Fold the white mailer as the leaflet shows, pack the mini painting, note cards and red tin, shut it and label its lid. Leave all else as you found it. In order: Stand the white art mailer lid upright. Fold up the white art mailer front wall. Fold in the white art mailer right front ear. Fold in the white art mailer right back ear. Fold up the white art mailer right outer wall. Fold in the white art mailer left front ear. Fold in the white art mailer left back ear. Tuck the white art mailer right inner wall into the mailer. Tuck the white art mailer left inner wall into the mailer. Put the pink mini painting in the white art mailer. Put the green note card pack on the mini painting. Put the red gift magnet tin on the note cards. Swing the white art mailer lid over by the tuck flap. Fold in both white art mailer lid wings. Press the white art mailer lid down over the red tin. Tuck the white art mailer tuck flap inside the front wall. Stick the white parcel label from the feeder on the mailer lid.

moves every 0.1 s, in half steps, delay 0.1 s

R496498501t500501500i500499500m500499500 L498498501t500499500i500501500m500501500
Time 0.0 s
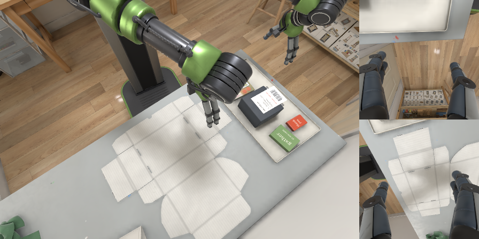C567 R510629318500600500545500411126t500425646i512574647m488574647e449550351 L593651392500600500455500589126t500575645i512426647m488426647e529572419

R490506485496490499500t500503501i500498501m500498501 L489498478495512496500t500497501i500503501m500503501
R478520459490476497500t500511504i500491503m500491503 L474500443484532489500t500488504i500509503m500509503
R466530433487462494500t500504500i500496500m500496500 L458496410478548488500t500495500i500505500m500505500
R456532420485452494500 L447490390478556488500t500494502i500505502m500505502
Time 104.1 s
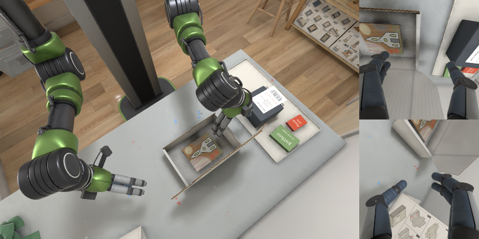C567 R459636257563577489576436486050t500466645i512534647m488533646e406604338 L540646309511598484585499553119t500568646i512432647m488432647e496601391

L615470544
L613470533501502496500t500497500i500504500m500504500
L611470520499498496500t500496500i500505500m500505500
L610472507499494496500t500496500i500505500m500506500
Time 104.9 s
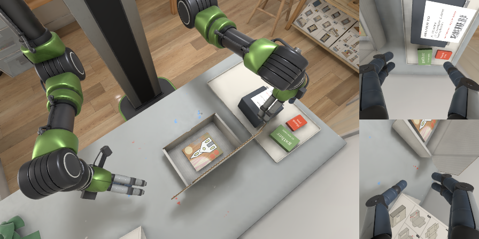C567 R459636257563577489576436486050t500466645i512534647m488533646e406604338 L575638315512598485584498554102t500560646i512441647m488442646e509597387

L601526418494482500500t500496500i500505500m500505500
L591532415494480500500t500496500i500505500
L565524437t500496500
Lt500499500i500501500m500502500
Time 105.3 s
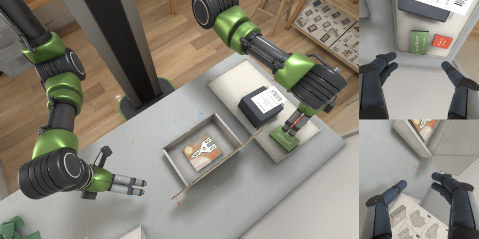C567 R459636256563577489576436486050t500466645i512534647m488533646e406604338 L591641303513598484579499561091t500556646i512447647m488448646e521586373

Lt500494500i500505500m500506500
Lt500498500i500501500m500501500
Lt500495500i500505500m500504500
Lt500501500i500498500m500497500
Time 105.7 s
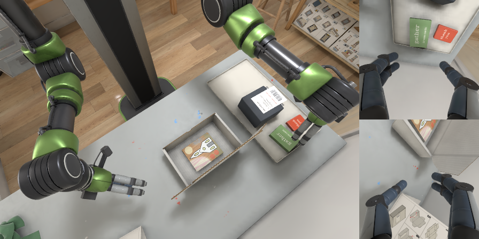C567 R459636257563577489576436486050t500466645i512534647m488533646e406604338 L596643299514598483577500564083t500551646i512451647m488452646e525580368

L500500500m500498500
R499510502e501510498 L500510500e503506497
R499526502e501526498 L499526502i500499500e503524497
R499546504e501544498 L499544504e503540497
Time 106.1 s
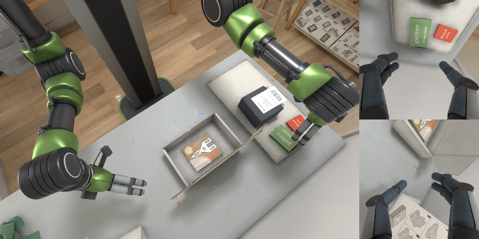C567 R459636256563577489576436486050t500466645i512534647m488533646e406604338 L596643299514597483577500564085t500552646i512450647m488450646e525580368

R499562502e500554500 L499560504e503550497
R499566502e500558500 L499566502e503552497
R499564502e501558498 L499564502e503554497
R499560502e501558498 L498560501e501554496
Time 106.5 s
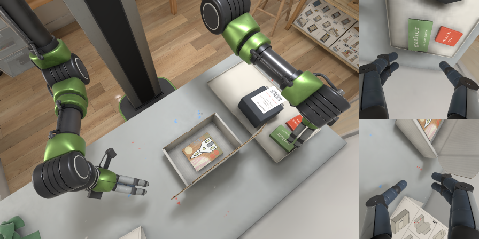C567 R459645257563577489576436486050t500466645i512534647m488533646e406612338 L596651299514598483577500564085t500552646i512449647m488450646e525587368

R499556502e501558498 L498556501e501554496
R499548502e501558496 L498548501e501556498
R499534502e502548494 L499534502e501548498
L499518502
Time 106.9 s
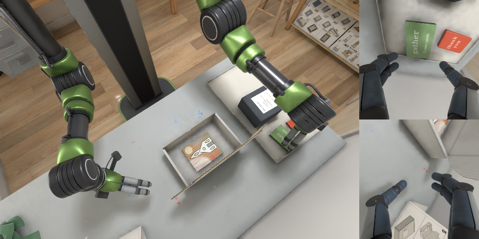C567 R459654257563577489576436486050t500466645i512534647m488533646e405621339 L596661299514598483577500564085t500552646i512449647m488450646e525596368

hold
hold
hold
L495522503
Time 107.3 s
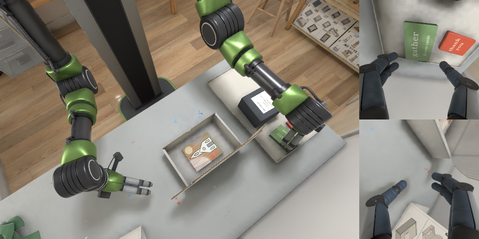C567 R459656257563577489576436486050t500466645i512534647m488533646e406624338 L596663299514597483577500564085t500552646i512449647m488450646e525600368

L493542502
L493558502
L496554501
L496538501
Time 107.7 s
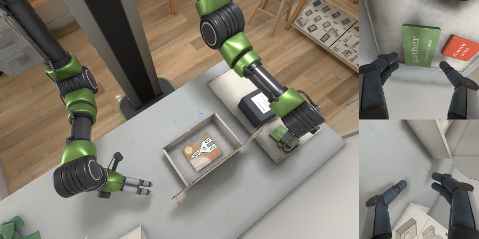C567 R459657257563577489576436486050t500466645i512534647m488533646e406624338 L595669299514598483577500564085t500552646i512449647m488450646e525599368

hold
L497508503
Lt500497500i500504500m500505500
Lt500489500i500512500m500512500
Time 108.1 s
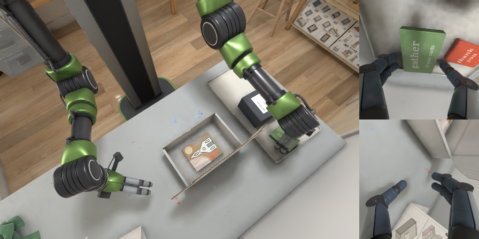C567 R459657257563577489576436486050t500466645i512534647m488533646e406624338 L595673299514597483577500564085t500552646i512449647m488450646e526598367

Lm500512500
Lt500489500i500512500m500512500
Lt500495500i500505500m500505500
Lt500495500i500505500m500501500
